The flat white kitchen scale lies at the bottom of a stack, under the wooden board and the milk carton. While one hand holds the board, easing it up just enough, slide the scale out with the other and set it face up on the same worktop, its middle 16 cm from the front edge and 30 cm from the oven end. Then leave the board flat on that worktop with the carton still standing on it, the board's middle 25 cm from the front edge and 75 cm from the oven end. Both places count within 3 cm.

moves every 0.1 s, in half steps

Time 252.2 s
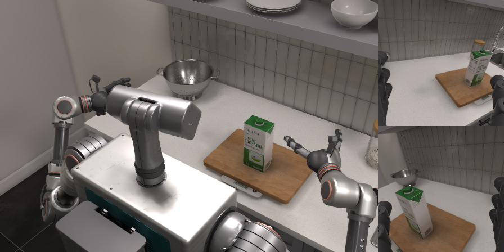C538 R579713499496507600600507504126t500425645i523574647m500574647r477574647e575770385 L436708565593507537537495407126t500576645i523426647m500426647r477426647e373771496

hold
R488498503500500498500t500506500i500494500m500494500r500494500 L506488502498502500500
R471496508498498492500t500511500i500489500m500489500r500489500 L518468507494504502500
R451494513497496486500t500511500i500489500m500489500r500489500 L531448512488508501500
R431492518495494482500t500510499i500489499m500489499r500490499 L545430515482510501500
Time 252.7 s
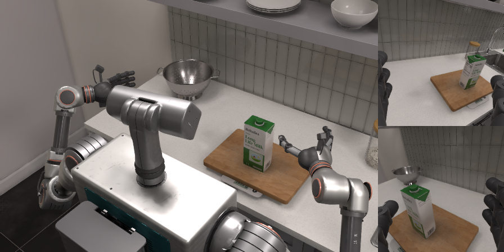C538 R571712501494509599600499506110t500435646i523563647m500563647r477563647e575769387 L442699566594510532533489406126t500576645i523426647m500426647r477426647e370765505

R419490519495494478500t500507499i500489499m500489499r500489499e503496546 L561426512478514505500
R417490519495492476500t500506500i500489500m500489500r500489500e503494552 L574434506474516506500
R419492515494492474500t500506500i500488500m500488500r500488500e507488552 L584448497472516506500
R421492513494492474500t500507500i500487500m500487500r500487500e511482557 L591458489471518508500
R427492512494490472500t500508500i500488500m500488500r500488500e513480557 L591470479471518512500
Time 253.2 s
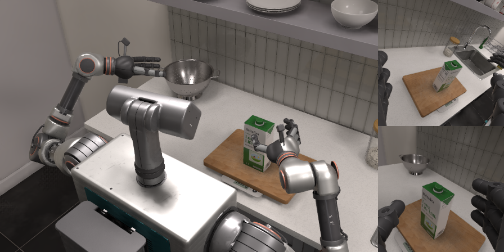C538 R550710506491515599597478512087t500443645i523547647m500547647r477548647e577767401 L462685566596523514521469407126t500576645i523426647m500426647r477426647e363738530

R435494510494490472500t500509499i500488500m500488500r500488500 L592482471473516514500
R445496509494492474500t500510499i500488500m500488500r500488500 L590494467475514517500
R457498508494492474500t500510500i500488500m500488500r500488500 L582504465479512519500e535432552
R467502508494492474500t500511500i500489500m500489500r500489500 L577512458481510519500e575478556
R473508508494492474500t500511500i500495500m500495500r500495500 L581522451481510523500
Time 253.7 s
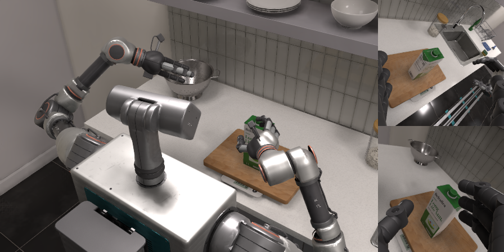C538 R535710508489524597585452521055t500456645i523529647m500529647r477529647e580760414 L487685555590542494518450415126t500576645i523426647m500426647r477426647e371716546

R479512509494490474500t500512500i500496500m500496500r500496500 L581530445482510525500
R490514507494490474500t500512500 L576538442486508527500
R498518506494492472500t500505500i500499500m500499500r500499500 L568548440490506529500
R504524506494492472500t500508498i500495499m500495499r500494499 L560556439492502530500
R510532507494492472500t500503500i500499500m500499500r500499500 L552562441494500528500
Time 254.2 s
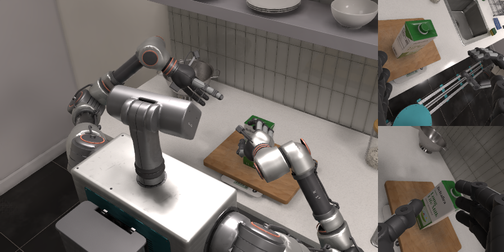C538 R533714510489531594569434530042t500467645i523526646m500526646r477527647e586754416 L505697541577562484527446420126t500576645i523426647m500426647r477426647e396714557

R516538505494492472500t500504500i500498500m500498500r500498500e519490475 L545568445498498528500
R522544501494492474500t500511498i500495499m500495499r500496499e518494465 L541574448500496530500
R526550498494492474500t500502500i500502500m500502500r500502500e521494457 L535578450504492530500
R530558496494490472500i500502500m500502500e523492451 L531582454506490528500
R533564492494492472500t500497501e521492443 L527586457508490527500
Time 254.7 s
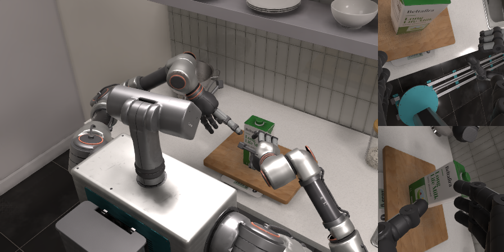C538 R540728511491539591546420539033t500474644i523525646m500525646r477525646e591752406 L515719527558581489546457422126t500576645i523426647m500426647r477426647e416714560

R533568486494492472500e518494439 L520590463512488527500
R533570482494492474500 L514592467517484525500
R533572476496492474500 L512594473519482523500
R532574470495492476500 L507592482519482521500
R530574468493494476500 L503590488521480519500
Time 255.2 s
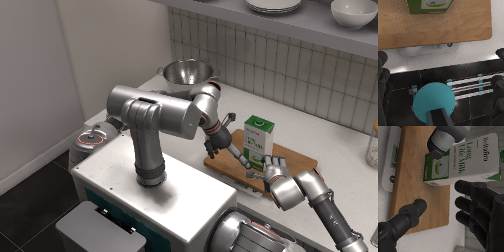C538 R550750504496546589519413546036t500472645i523526646m500526646r477526646e596749388 L519748519536593512566484427126t500576645i523426647m500426647r477426647e432718558

R528570468493494476500 L500586492525480516500
R524572469495494478500 L500582496525480514500
R521574475495494480500 L502576498523482509500e545510485
R517572487497496486500 L506572498520486507500e539494492
R508564506498498494500 L512570501e524498493
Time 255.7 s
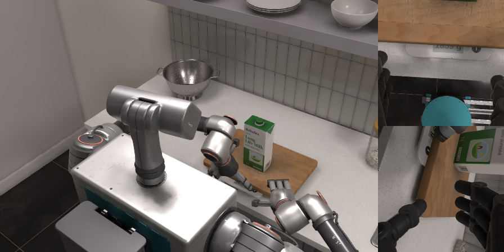C538 R556770498501550587501413550036t500472645i523526646m500526646r477526646e596748374 L520770518523590536578506438126t500576645i523426647m500426647r477426647e445721554

R501552518 L514564499
R499538522 L512550499
R497524516 L508532498
R498510506 L504514498
hold
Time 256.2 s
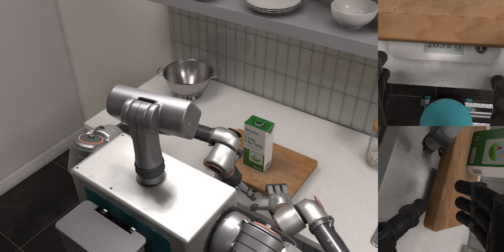C538 R555778502501550587501413550036t500472645i523526646m500526646r477526646e593752377 L522780518522591536578506438126t500576645i523426647m500426647r477426647e447725552

R500500498
hold
Lt500501500i500499500m500499500r500499500
Lt500507496i500493497m500493497r500493497
Lt500516490i500483491m500483491r500483491
Lt500522484i500479488m500479488r500479488
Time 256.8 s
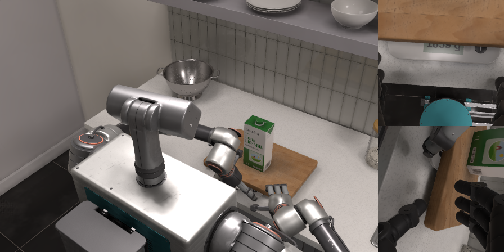C538 R555778502501550587501413550036t500472645i523526646m500526646r477526646e593752376 L522779518522591536578505437126t500584640i523416642m500416642r477416642e447725552

Lt500522482i500481487m500481487r500481487
Li500485488m500485488r500485488
Li500491492m500491492r500491492
hold
Lt500502498
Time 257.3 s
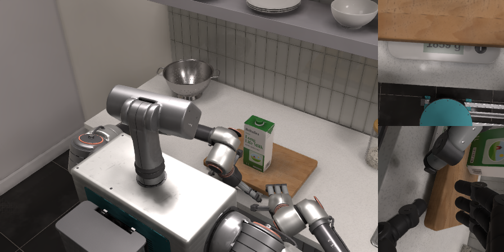C538 R555778502501550587501413550036t500472645i523526646m500526646r477526646e593752376 L522779518522591536578505437126t500602625i523398629m500398629r477398629e447725552

R502502502
R504506504 L502504502496500504500
R506512506 L504510504490498505500
R509516511 L506516504486498507500
R511516513 L506518506483500511500
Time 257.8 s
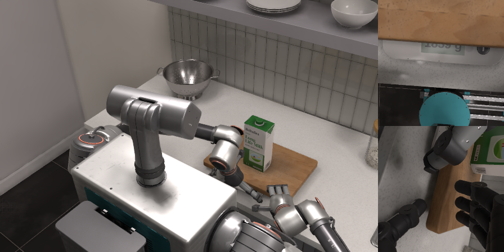C538 R557780504501550587501413550036t500472645i523526646m500526646r477526646e593752377 L523782519517594528578504438126t500602625i523398629m500398629r477398629e446726552

R513510515 L506518508483500511500
R513504517 L506518506483500511500
R513500517 L504518506483500511500
R513500517 L504518506483498509500
R511500515 L504514504488498507500
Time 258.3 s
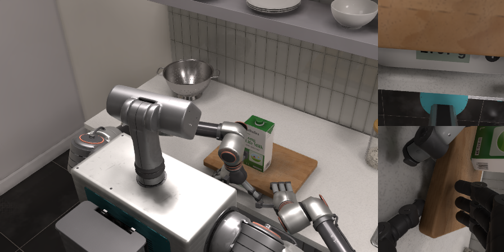C538 R561781508501550587501413550036t500472645i523526646m500526646r477526646e594751380 L524787520507599513578502438126t500602625i523398629m500398629r477398629e446728551

R507500510 L504508504492500504500
L502504502
hold
hold
Rt500499500i500499500m500499500r500499500
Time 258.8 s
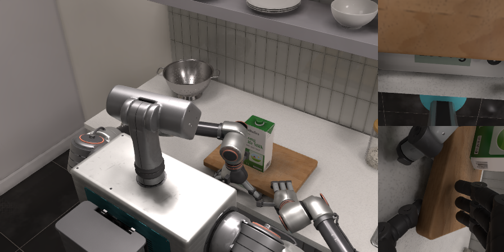C538 R561781509501550587501413550036t500472645i523526646m500526646r477526646e594751381 L524788520507599511578501438126t500602625i523398629m500398629r477398629e446729551

Ri500496500m500496500r500496500
hold
Ri500496500m500496500r500496500
Ri500496500m500496500r500496500
Ri500496500m500496500r500496500
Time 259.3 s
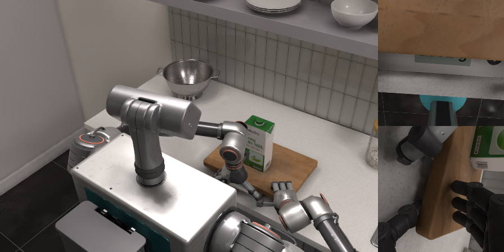C538 R561781509501550587501413550032t500472644i523521646m500521646r477521646e594751381 L524788520507599511578501438126t500602625i523398629m500398629r477398629e446729551

Ri500496500m500496500r500496500
Ri500496500m500496500r500496500
Ri500496500m500496500r500496500
Ri500496500m500496500r500496500
Ri500496500m500496500r500496500
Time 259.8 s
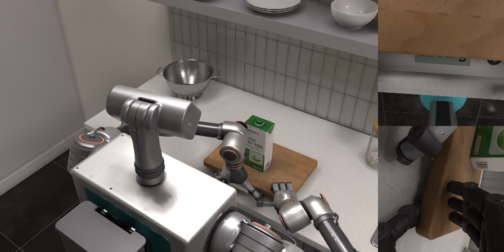C538 R561781509501550587501413550027t500471644i523516646m500516646r477517646e594751381 L524788520507599511578501438126t500602625i523398629m500398629r477398629e446729551

R502502500i500501500m500501500r500501500
Rt500508499i500497499m500497499r500497499
Rt500519495i500492497m500492497r500492497
R502498502498500498500t500527490i500486495m500486495r500486495
R498466508490500491500i500486494m500485494 L502498500500500502500
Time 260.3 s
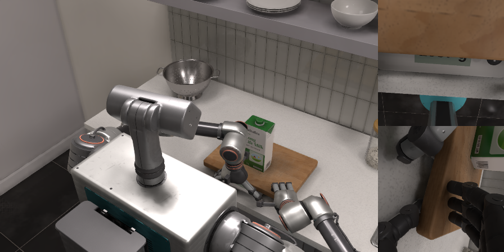C538 R561781509502551586500414551024t500474644i523516646m500516646r477515646e594751381 L524788520507599511578502438126t500602625i523398629m500398629r477398629e446729551

R495426518481500485500t500525489i500484494m500484494r500485494e518476561 L502498502
R502422532479498483500t500525490r500486495e519470579 L509500515
R513446551483498489500e521464581 L522504533
R520472565490500493500m500486495r500488496e519460577 L535506546
R522486569e512462569 L543508555
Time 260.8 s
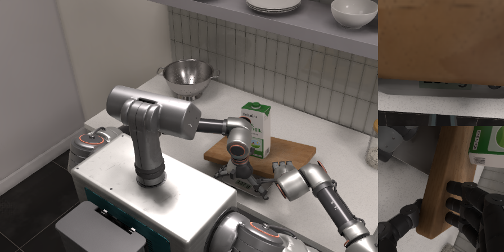C538 R565768521507560580491420560021t500474644i523515646m500513646r477510645e599744399 L531789528505599510578502438126t500602625i523398629m500398629r477398629e449728550

R513492549m500488495r500493497e507472549 L530506538
R503490516
L498498500
hold
Ri500484494r500497499
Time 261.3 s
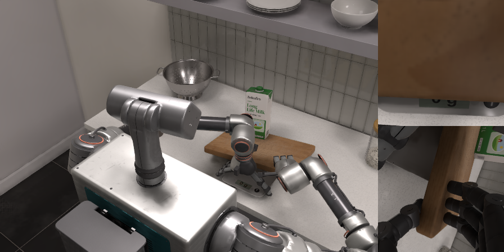C538 R566767525507559580492420560020t500474644i523516646m500512645r477508644e599741404 L533789532506599511578502438126t500602625i523398629m500398629r477398629e450728550

R500498500494498496500
R498500504 L502500502t500496504i500505503m500505503r500505503
R493500514494500500500 L507500510t500491509i500511507m500511507r500511507
R489502521494500504500 L511500515t500489510i500513508m500513508r500513508
R487504519 L507500512t500488509i500513508m500513508r500513508
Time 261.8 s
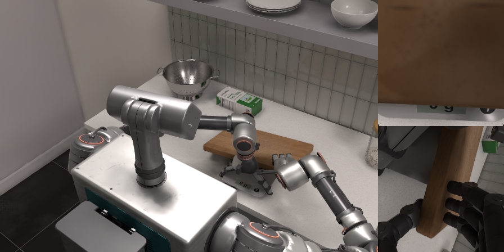C538 R565767528506560580493421560020t500474644i523516646m500512645r477508644e599741407 L535789533506599510578502438126t500597630i523408635m500408635r477407635e451727550

R489502511496498500500 Lt500501498i500511507m500507505r500503502
R494500504 Lt500491506i500501501m500501501
R498500502 Lt500481511i500504502m500505502r500505502
R500502502496500500500 L498502498t500470516i500508504m500509504r500510505
R500508500498500502500t500526489i500483493m500490496r500499500 L488502491i500510505m500511505
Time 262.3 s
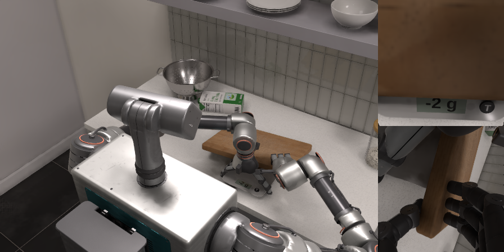C538 R564768529505559580495420560020t500474644i523516646m500512645r477509644e598742408 L535789533507599511578501438126t500595632i523408635m500409635r477409635e451727550

R502522498502498504500 L469502474i500512506m500512506r500512506
R504536494506500508500 L450502459502500502500r500512507
R505540490507500510500 L435500452m500513507r500513507
R503536490509500513500 L424500465502502504500
R504520494507500516500 L418502501
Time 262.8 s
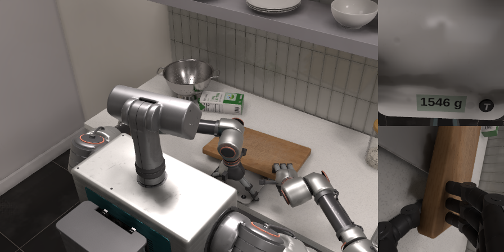C538 R565778528499551586504414551020t500475644i523513645m500512645r477511645e596747400 L520788526506599511578502438126t500594632i523409636m500409635r477409636e442728552

R508506496505502520500i500486494r500495498 L414502535
R506498496505502520500 L410502559
R502496498503502520500i500490496r500491497 L408504569
R502498498501502516500 L408504573i500509505m500509505r500510505
R502498498501502512500i500493498r500488496e506492494 L407506575
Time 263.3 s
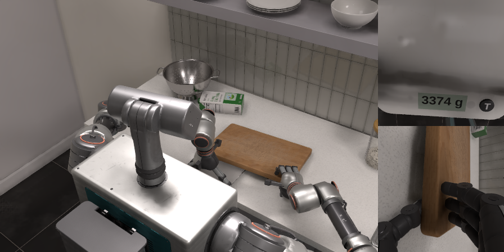C538 R567778527492545589518413546019t500475644i523509644m500512645r477515646e596748396 L498788541506599511577503437126t500595631i523412637m500411637r477411637e417724557

L409506575t500472514i500507504
Ri500495498r500486495 L407506575
L405508575i500509505m500510505r500510505
L405508577
Re506490502 L407508577
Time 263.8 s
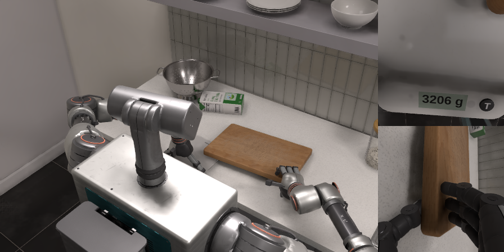C538 R567778527492545589519413545019t500475644i523508644m500512645r477515646e597747396 L478787558506599511577503436126t500596631i523413638m500412637r477412637e392717555

R496500502 L411508579i500509504
R492504504 L417508583
R486506503i500496499 L427510590
R480508505496502502500 L436510594
R480510505496504504500 L440510599
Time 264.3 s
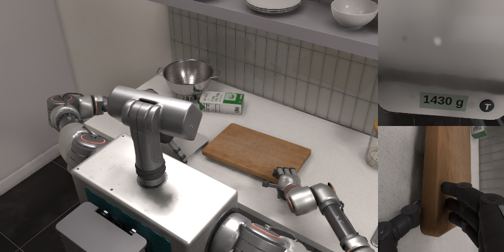C538 R564780527493544589519413545020t500475644i523509644m500512645r477516646e596748396 L458787581506599511577502436126t500597630i523414638m500414638r477413637e378712551

R486508505 L440512603
R490506505 L440512603t500471515
L442512601
R496502506 L444514597
L449514591
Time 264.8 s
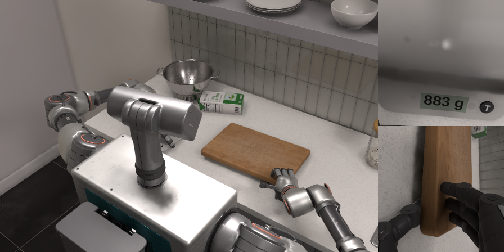C538 R563780527494544590520413544020t500475644i523508644m500512645r477516646e594751396 L445787604507599510577501436126t500598630i523416639m500415639r477414638e376711550

L455514578502494502500
L467514556
Ri500497499 L476514537
L483516523t500475514i500502501m500503502r500505503
L487516513502496504500t500479512i500499500m500501500r500502501
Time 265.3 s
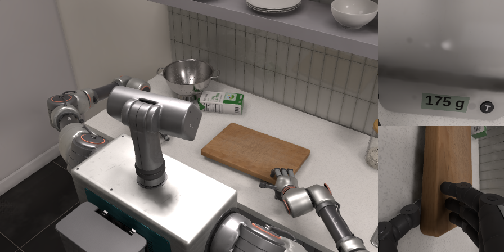C538 R563780527494544590520413544020t500475644i523508644m500512645r477516646e594751396 L441787613508599509577500436126t500598630i523417640m500416639r477415639e378712551

Lt500483511i500497499m500498499r500499500
Lt500487509i500495498m500497498r500498499
R498502506496500504500t500517494i500499499m500494498r500491497 Lt500492505i500498499m500498499
R496504506494500500500t500503499i500499500m500499500r500498500 L494512508t500498501i500501500m500501500r500501500
R496502506490500497500t500499500i500501500m500501500r500501500 L496510506t500499500m500501500r500501500
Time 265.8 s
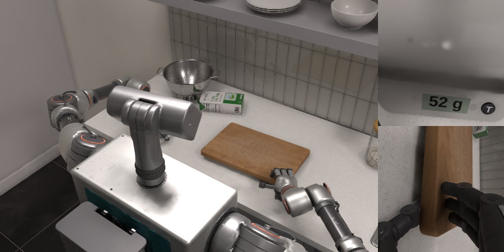C538 R563781527494545589518413546021t500473645i523509644m500512645r477516646e594751397 L440787613508599509577500437126t500600627i523415639m500415638r477414638e378712551

R496500508486498497500t500499499i500502500m500502500r500502500 L500508502t500500501i500501500m500500499r500499499
R497496510484498495500t500500499i500503500m500503500r500503500 L502504500t500500501i500498498m500498498r500497498
R495494510480496493500t500499499i500503500m500503500r500503500 L502500500t500501500i500496498m500496498r500496498
R495494510476496493500t500494500i500512501m500512501r500511501 L500490500t500502497i500486493m500489495r500488494
R495494510472496494500t500488500i500520502m500519501r500516501 L500472500t500501497i500485492m500489495r500489494
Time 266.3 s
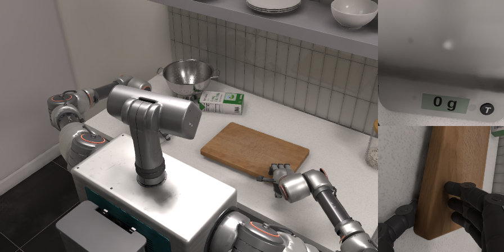C538 R562781530495561579512421561034t500467644i523516645m500519646r477522646e596746405 L440786613506599510578502437126t500603626i523407635m500408635r477406634e378712551

R494496508470496494500t500480500i500522502m500522501r500520501 L500458500500496500500t500501498i500488493m500489494r500489494
R494498504472498492500t500473499i500524501m500523500r500521500 L502456500498490496500i500494495m500492495r500494496
R494500502472498492500t500469498i500522500m500519500r500518500 L504462500496484494500t500501499
R494504502472498492500t500468497i500516500 L506466504494476492500
R496510502474500492500t500470496m500507500 L508470504493470490500
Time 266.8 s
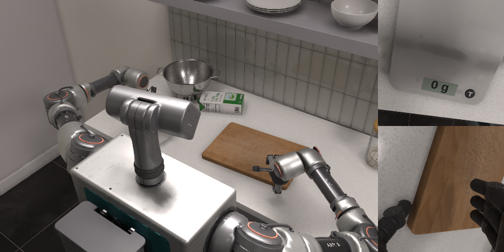C538 R560779531499578562505438578079t500451645i523546647m500547647r477548647e597738418 L441775614510599509587495451126t500602625i523400630m500398629r477398629e377709551

R496512502478500493500t500472495i500504500 L510472505491468487500
R494514500482500493500t500474495 L510470505491468487500
Rt500476495 L508470504493468490500
R498512494496502500500 L508470504493468490500
R497512490t500481496 L510470505493468488500
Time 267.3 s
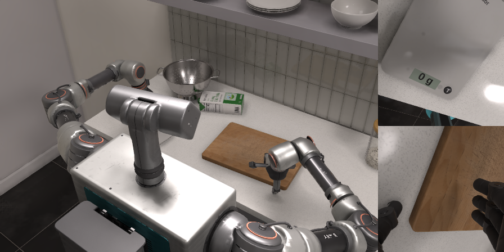C538 R559778531502585553502447585091t500439644i523548647m500549647r477549647e595734426 L443768615518598506596483477126t500602625i523400630m500398629r477398629e376707551

R497510490t500484496 L510470505493468488500
R495504486t500487497 L508472504493468490500
R495490478t500490498 L508472504493468490500
R496466466506500500500t500495499 L510470503493468488500e494488500
R498442458510500501500t500509502 L510470503493468488500e492486498
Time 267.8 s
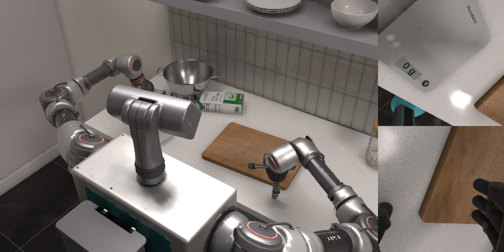C538 R557773524502584555503445584103t500428642i523548647m500549647r477549647e598733422 L446759616529596506595471513126t500602625i523400630m500398629r477398629e375705550

R505430452512500501500t500517503 L506470502493468490500
R507432456512500501500t500519503 L506474502493472490500
R506450468508500500500t500515502 L506480502494478492500
R503470482506500500500 L504488502496484494500
R502488494t500505500
